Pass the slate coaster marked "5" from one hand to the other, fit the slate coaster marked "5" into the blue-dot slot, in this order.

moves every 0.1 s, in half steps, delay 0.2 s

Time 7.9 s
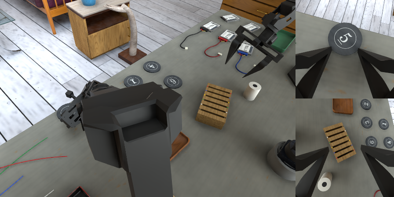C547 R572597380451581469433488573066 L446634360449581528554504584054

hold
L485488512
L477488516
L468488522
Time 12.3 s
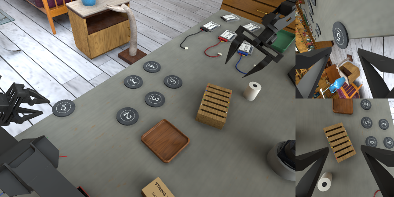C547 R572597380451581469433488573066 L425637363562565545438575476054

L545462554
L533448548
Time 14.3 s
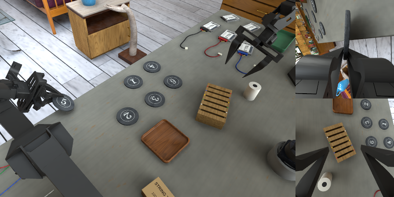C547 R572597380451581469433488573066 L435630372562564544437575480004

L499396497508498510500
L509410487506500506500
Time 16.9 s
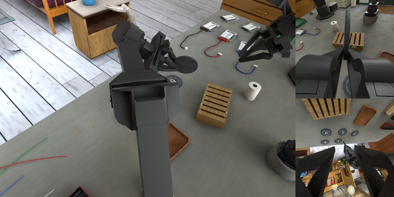C547 R566580371433574504468477408040 L536603375579559485476506403004

R458500506506496509500 L560460471483498501500
hold
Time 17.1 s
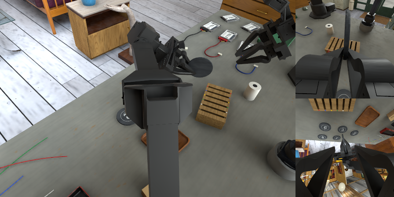C547 R564581371432573506474484405040 L545603371579557478477493403004

R480482508
L504460498506498499500
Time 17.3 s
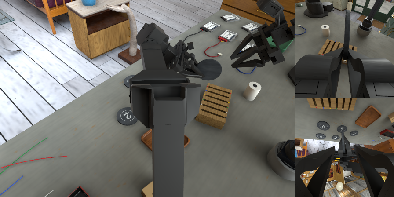C547 R561583372432573507474485405040 L548603369578557475478488403004

hold
hold
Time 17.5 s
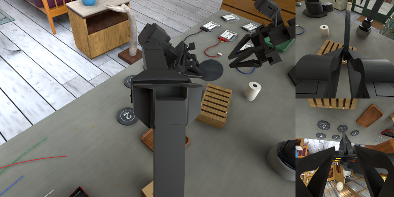C547 R561583372432573507474485405040 L548603369578557475478488403004

R471492504
R451508508497498505500 L503460499508500498500
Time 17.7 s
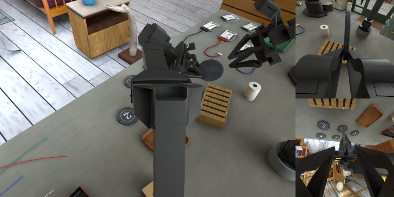C547 R561584372432573507474485405040 L548603369578557475478487403004

R441516513
R446512517
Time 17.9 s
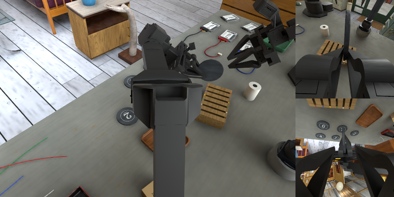C547 R558586372432573506475485404040 L548603369578557475478487403004

R461500512
hold
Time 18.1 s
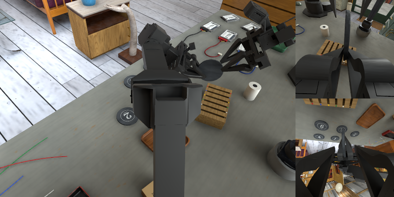C547 R554589374432573506475485404040 L548603369578557475478487403004

hold
hold
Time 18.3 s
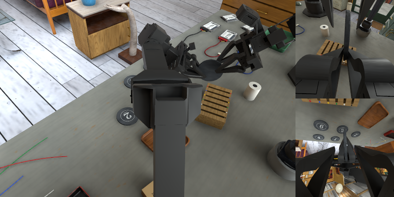C547 R553590374432573506475484405040 L548603369578557475478487403004

R488474499498500506460
hold
hold
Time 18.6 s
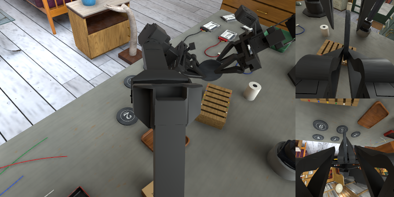C547 R553590374432573506475484405040 L548603369578557475478487403004

hold
hold
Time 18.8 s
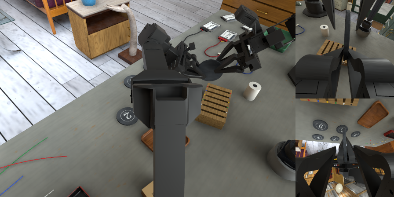C547 R553590374432573506475484405027 L548603369578557475478487403004

hold
hold
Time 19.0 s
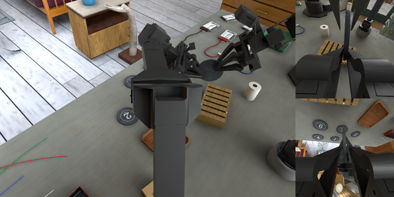C547 R553590374432573506475484405009 L548603369578557475478487403004

hold
hold
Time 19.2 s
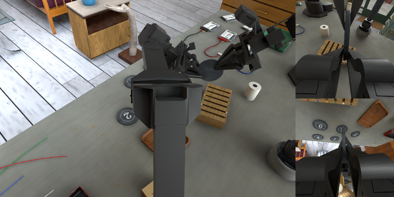C547 R553590374432573506475484405004 L548603369578557475478487403004

hold
L503460499508500498532
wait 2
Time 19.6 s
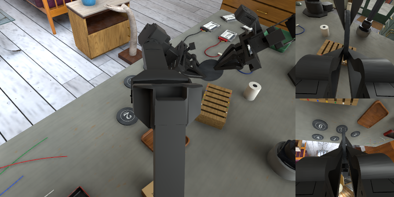C547 R553590374432573506475484405004 L548603369578557475478487403005

hold
R492476502
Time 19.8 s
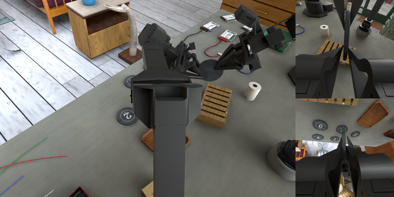C547 R553590374432573506475484405004 L548603369578557475478487403022

hold
L488456507
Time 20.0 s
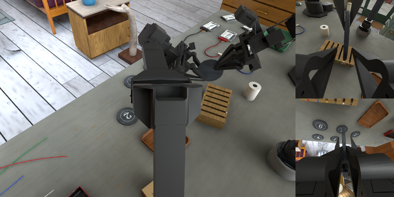C547 R553590374432573506475484405004 L548603369578557475478487403036

R490476501 L459450518507498500500
R507482504497504501500 L427432516
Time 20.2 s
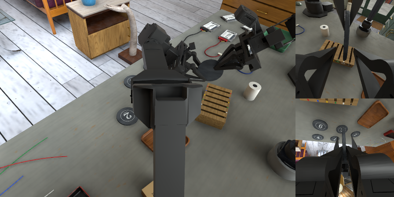C547 R552590374432573506475484405004 L548603369578557474478487403036

R535496512496512488500 L399420500
R567514523497520476500 L391416468506496502500
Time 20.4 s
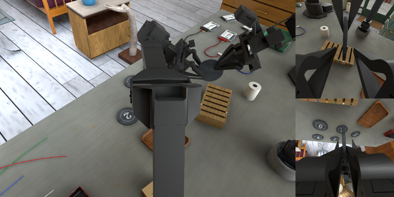C547 R553591374433574507474485405004 L543598370578557475478488403036

R597530531497526464500 L401414439506498502500
R595538527499524466500 L421410423
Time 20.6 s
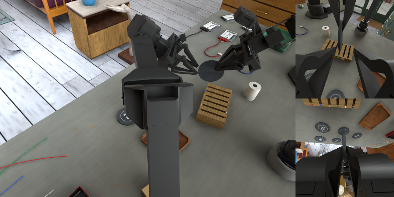C547 R558595377441580511466487407004 L534595368579557475479487403036

R572550522502518475500 L442422425
R542554513502510487500 L460440442
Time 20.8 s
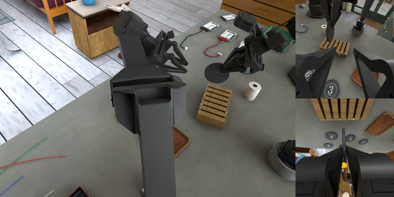C547 R564599379449585514460491409004 L528590364579557476479487403036

R518554505502506497500
R504546501 L489466481
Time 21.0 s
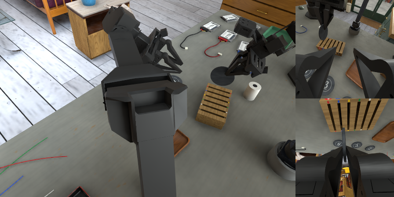C547 R569604380455588517455494411004 L525587359579557476479487403036

hold
hold
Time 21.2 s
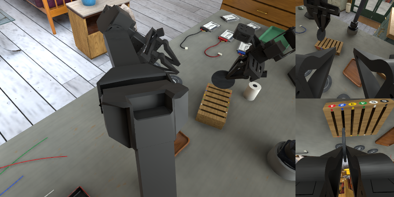C547 R570609381456588518454495411004 L523586357579557476479487403036

R499496494
hold
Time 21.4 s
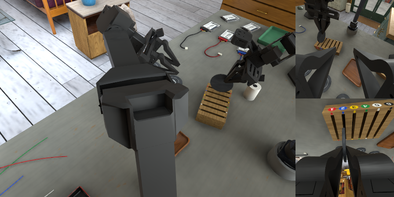C547 R570611381456588518454495411004 L523586357579557475479487403036

hold
hold
hold
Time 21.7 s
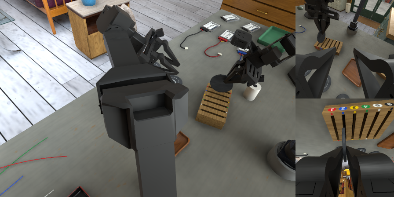C547 R570611381456588518454495411004 L523586357579557475479487403036

R500496493
R500498493
R500502493
R500502493
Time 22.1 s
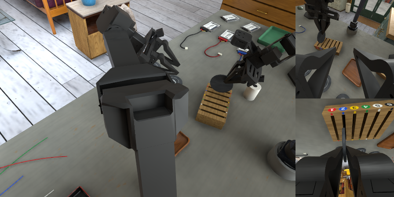C547 R570612381456588518454495411004 L523586357579557475479487403036

R499502494
R499502494
